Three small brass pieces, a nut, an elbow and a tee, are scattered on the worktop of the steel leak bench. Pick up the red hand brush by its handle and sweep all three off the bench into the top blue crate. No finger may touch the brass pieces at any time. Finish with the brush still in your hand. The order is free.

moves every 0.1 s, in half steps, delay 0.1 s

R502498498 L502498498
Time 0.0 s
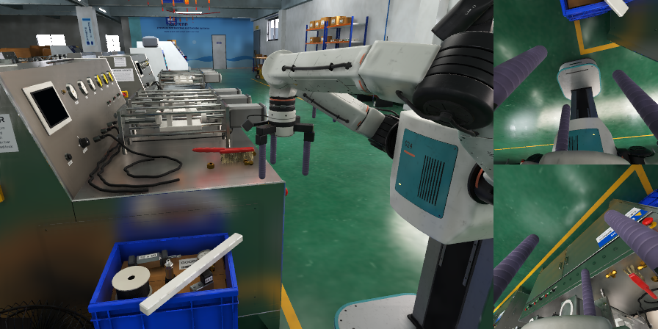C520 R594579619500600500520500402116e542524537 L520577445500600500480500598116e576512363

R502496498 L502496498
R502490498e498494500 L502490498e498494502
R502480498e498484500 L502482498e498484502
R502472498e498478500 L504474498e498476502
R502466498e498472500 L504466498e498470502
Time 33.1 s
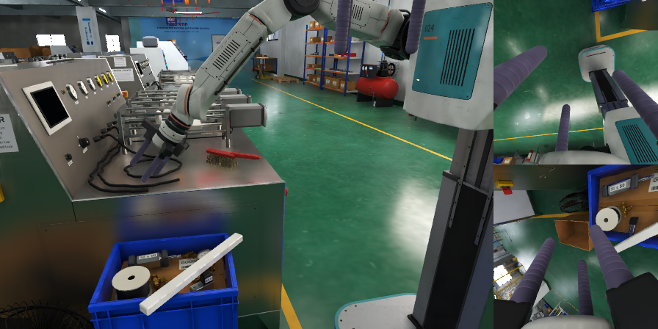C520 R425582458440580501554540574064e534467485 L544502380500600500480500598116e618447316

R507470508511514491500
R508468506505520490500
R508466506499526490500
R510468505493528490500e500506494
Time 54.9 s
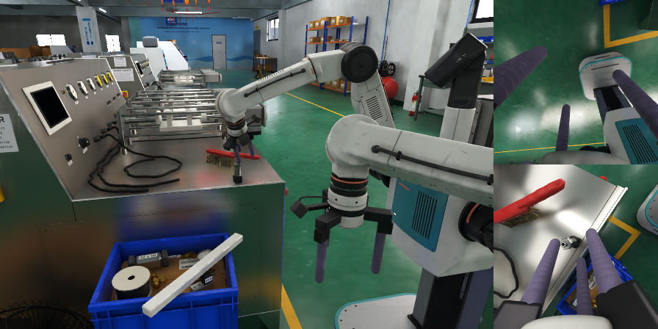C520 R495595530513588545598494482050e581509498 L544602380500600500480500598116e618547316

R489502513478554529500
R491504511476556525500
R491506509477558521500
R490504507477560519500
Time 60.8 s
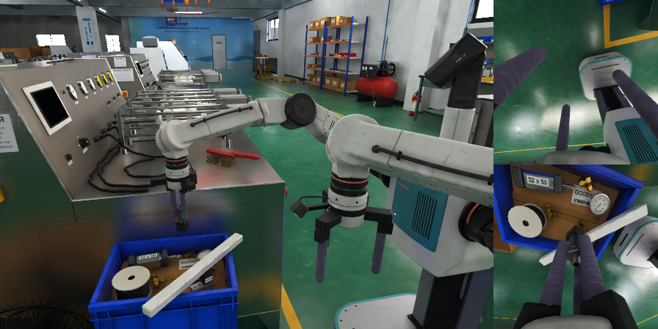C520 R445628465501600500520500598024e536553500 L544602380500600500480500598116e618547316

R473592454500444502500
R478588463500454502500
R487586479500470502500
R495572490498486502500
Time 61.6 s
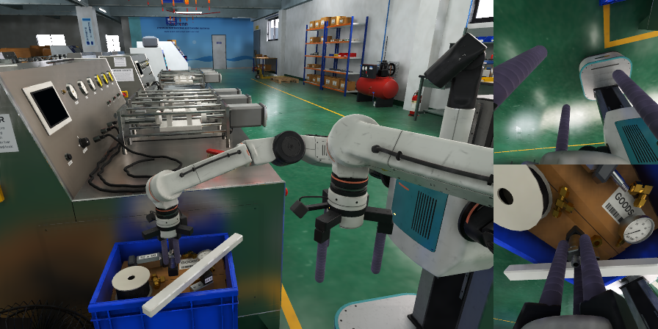C520 R439657456500600500484500599024e530575492 L544602380500600500480500598116e618547316

hold
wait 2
R504498504
hold
R504496502
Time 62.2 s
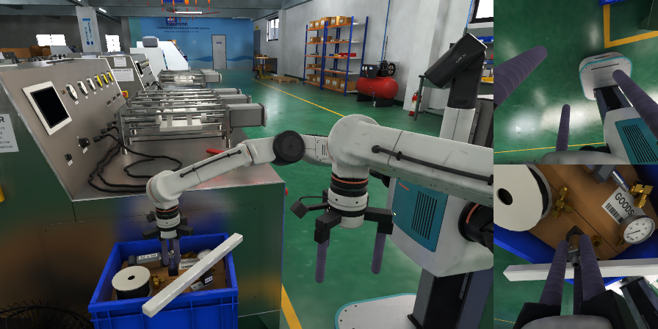C520 R440657456500600500484500599024e530575493 L544602380500600500480500598116e618547316

hold
hold
R504508502
R504520502
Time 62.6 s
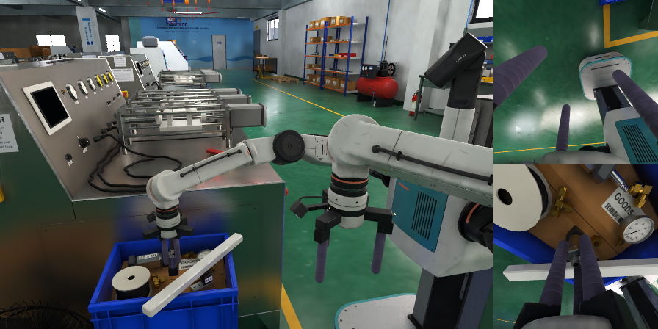C520 R440657456500600500484500599024e530575493 L544602380500600500480500598116e618547316

R504530504
R502534502
R504532502
R504524502
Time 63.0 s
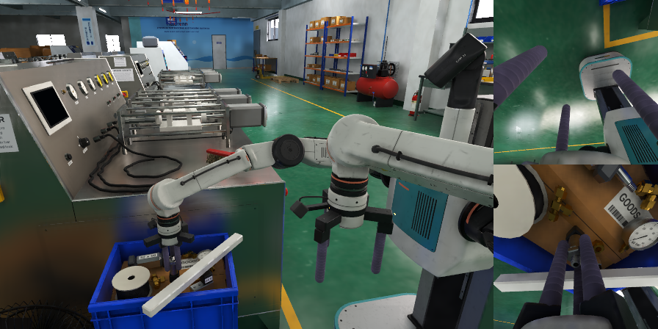C520 R440665457500600500484500599024e529579492 L544602380500600500480500598116e618547316

R502512502
R502508502500498500522
hold
hold
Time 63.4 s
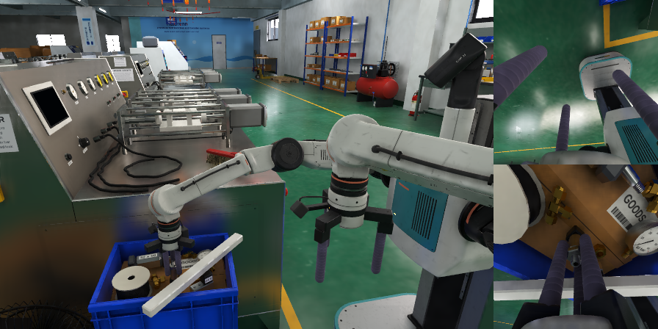C520 R440668457500600500483500599045e529581492 L544602380500600500480500598116e618547316

hold
R504496502
R504482502
R504464502
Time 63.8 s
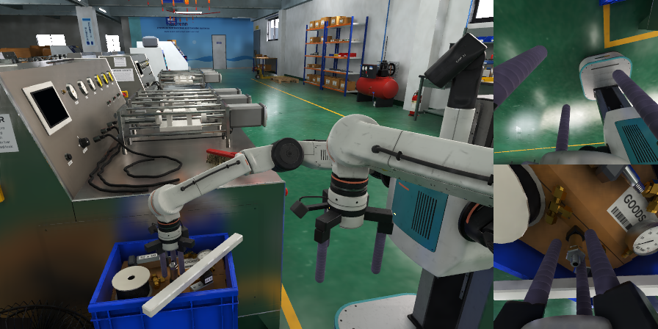C520 R440666457500600500483500599046e529580492 L544602380500600500480500598116e618547316

R504446502
R504436504
R509422511
R515410517
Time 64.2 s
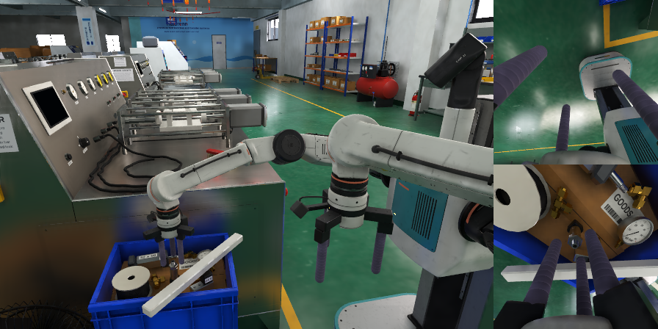C520 R440655457500600500483500599046e530574493 L544602380500600500480500598116e618547316

R522396525
R528392532500502500521
R529394544500506498500
R532404558500508498500
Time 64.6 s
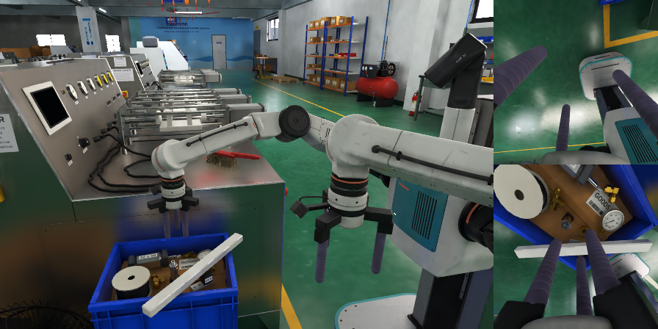C520 R445630464500600500486500599057e536553502 L544602380500600500480500598116e618547316

R539420579500514496500
R544432597498522494500e536440560
R546438605498526494500
R547440607498526494500
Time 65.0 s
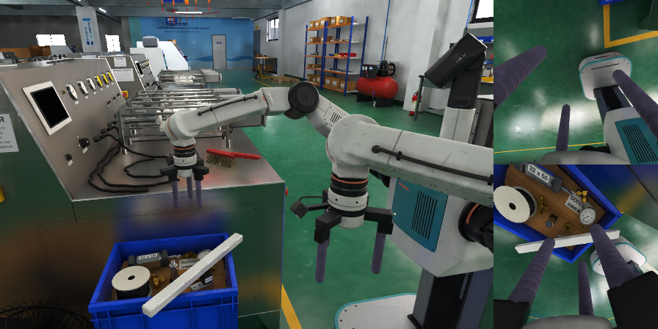C520 R454614484502600499500501600067e545537517 L544602381500600500480500598116e618547316

R549442607500526492500
R549448609500526492500
R553460610500526494500
R559474614500526494500
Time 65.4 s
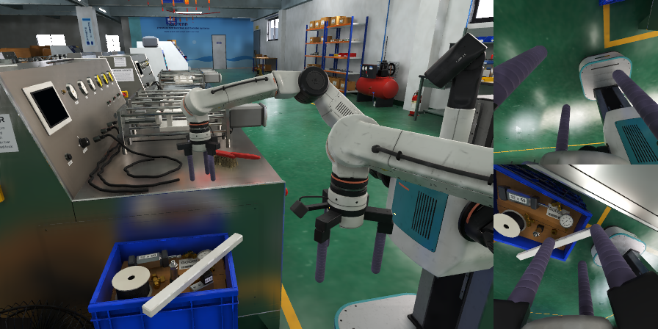C520 R465603507506600497520502598067e557528532 L544602381500600500480500598116e618547316

R563482614498526494500
R565486614498526494500
R565488614500526492500
R565488614500526492500
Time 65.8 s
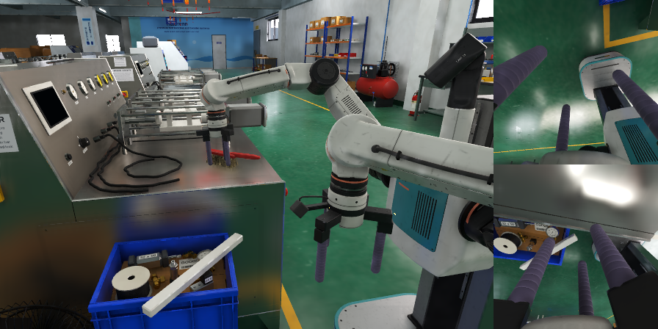C520 R478600532509599494539502592067e570524548 L544602381500600500480500598116e618547316

R563488612500526494500
R561490610500524494500
R552496601500516494500
R542500591502508496500
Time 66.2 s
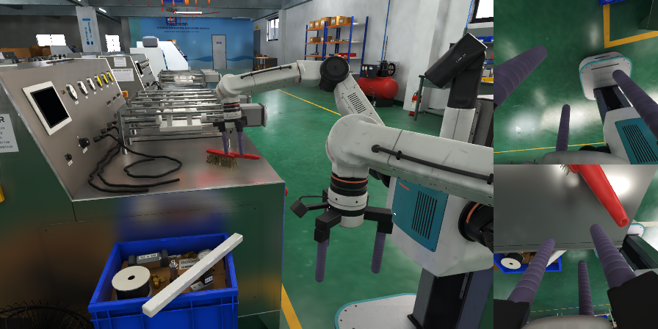C520 R491598555511599491553501585067e582524559 L544602381500600500480500598116e618547316

R534504572502504498500
R525504554
R514502529
hold
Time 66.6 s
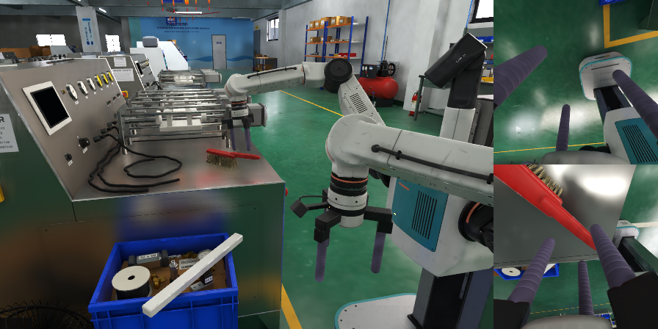C520 R496599567511599491555501584067e587525565 L544602381500600500480500598116e618547316

R502498500
hold
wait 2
R500496498
R500496496
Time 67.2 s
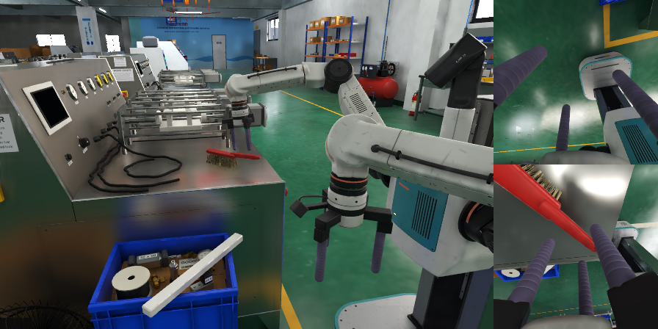C520 R496599567512599492555500584067e586525565 L544602381500600500480500598116e618547316

hold
hold
hold
R504510498
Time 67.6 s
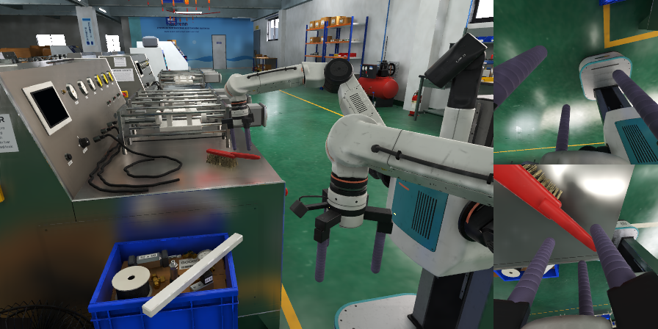C520 R496599567512599492555500584067e586525564 L544602381500600500480500598116e618547316

R506524498
R508536500
R508542499
R506542498
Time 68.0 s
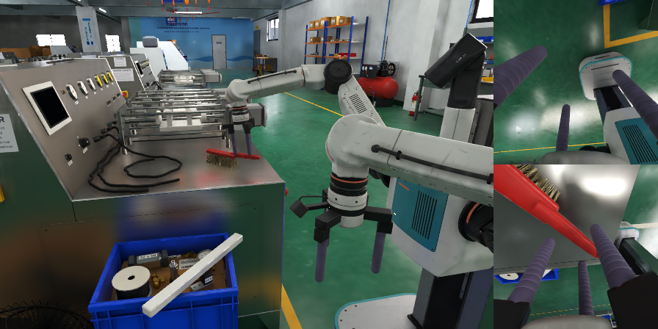C520 R497607567512599492555500584067e587527567 L544602381500600500480500598116e618547316

R506536496
R506528496
R506520498
R504510498
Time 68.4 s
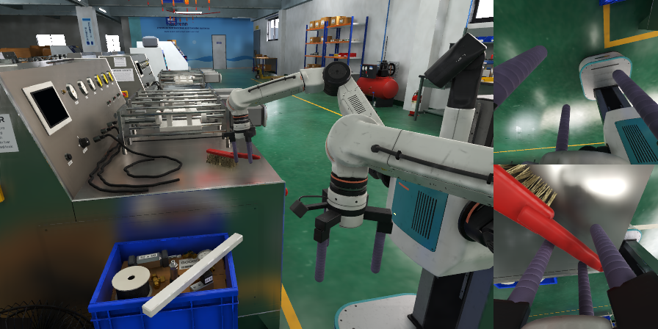C520 R498614566512599492555500584067e586528568 L544602381500600500480500598116e618547316

hold
hold
R502496500500500500460
R502496500500500500460
R502498500500500500460
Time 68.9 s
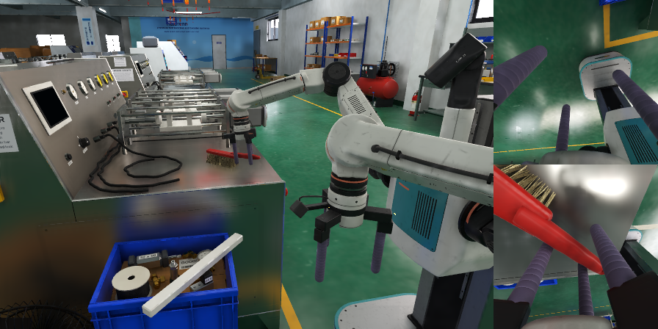C520 R498615566512599492555500584059e586529569 L544602381500600500480500598116e618547316

R502498498500500500460
R502498498500500500490
R502498498500500500490
R500496498500500500490
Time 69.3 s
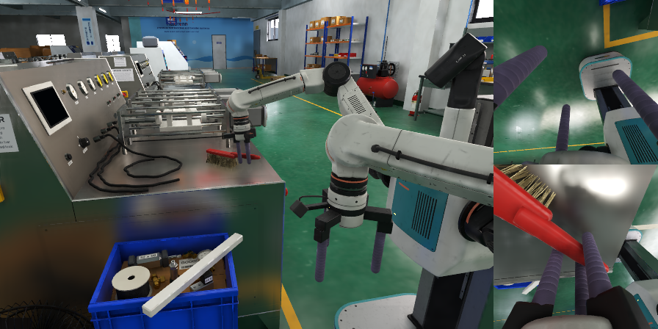C520 R498615566512599492555500584034e586529569 L544602381500600500480500598116e618547316

R496486498
R492472498
R486454497
R482446495
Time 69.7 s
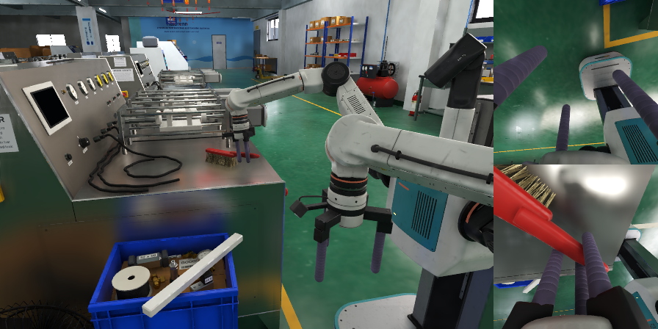C520 R496611566513599491555500584034e585528567 L544602381500600500480500598116e618547316

R484450495
R490462497502500502500
R494478498
hold
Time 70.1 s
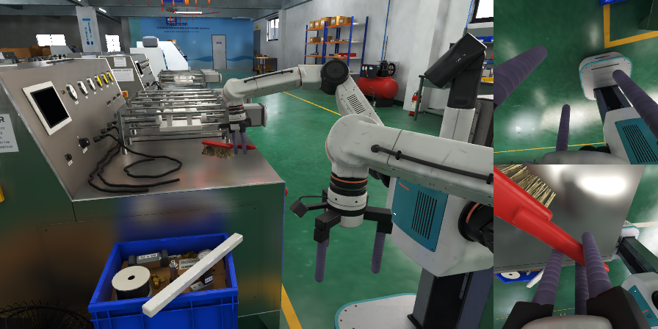C520 R493603565513599492555500584034e583526564 L544602381500600500480500598116e618547316

hold
hold
hold
R502494500502500504500
hold
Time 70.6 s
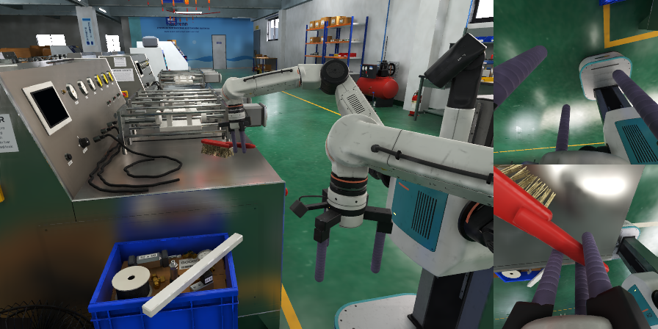C520 R493602565512599492555500584034e583526564 L544602381500600500480500598116e618547316

hold
R502496498
hold
hold
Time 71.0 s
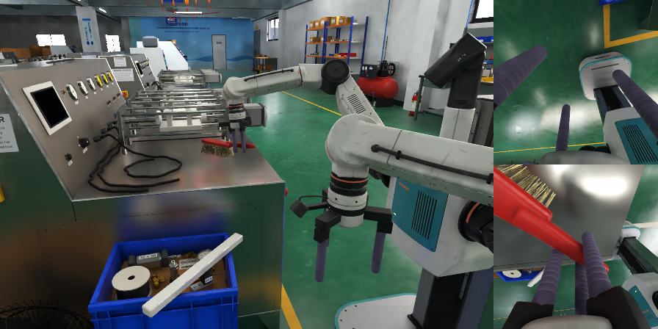C520 R493602565512599492555500584034e584526564 L544602381500600500480500598116e618547316

hold
hold
hold
hold
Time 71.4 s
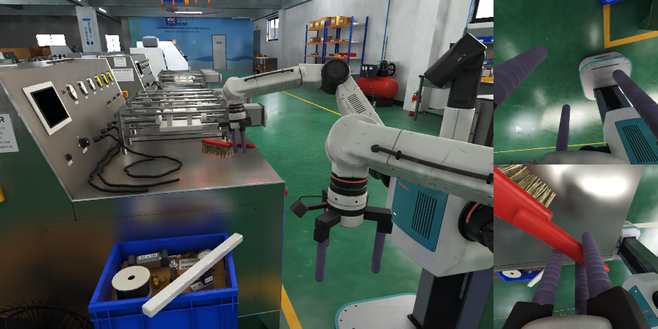C520 R493602565512599492555500584034e584526564 L544602381500600500480500598116e618547316

hold
hold
hold
hold
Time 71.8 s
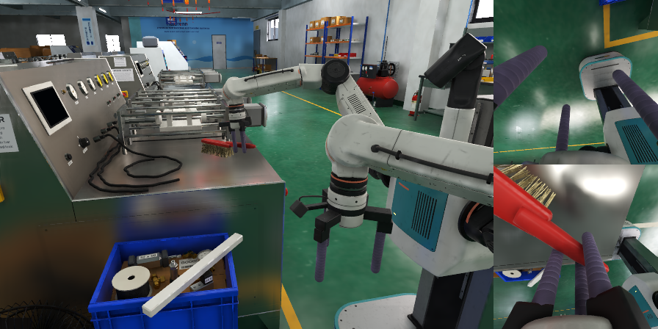C520 R493602565512599492555500584034e584526564 L544602381500600500480500598116e618547316

done
